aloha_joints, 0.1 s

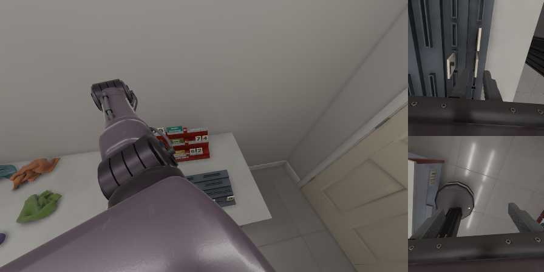R joints -20 125 24 121 -71 28 140, 398 -320 444, 0 0 -100, 0 -100 0, 110. L joints 15 93 -106 126 1 -34 -114, 68 342 101, 0 0 -100, -39 -92 0, 24. Torso joints 926. Base. Head 57 46. Camera 97 68 838, 37 58 -73, 84 -55 0
[0.260, 1.616, -1.842, 2.206, 0.017, -0.595, -1.991, 0.22, -0.344, 2.190, 0.416, 2.118, -1.243, 0.487, 2.436, 1.00, 0.926, 0.000, 0.000, 0.000, 0.994, 0.811]

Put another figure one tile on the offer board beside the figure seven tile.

[0.258, 1.595, -1.842, 2.186, 0.018, -0.595, -1.986, 0.22, -0.344, 2.190, 0.416, 2.118, -1.244, 0.488, 2.436, 1.00, 0.926, 0.000, 0.000, 0.000, 0.992, 0.811]
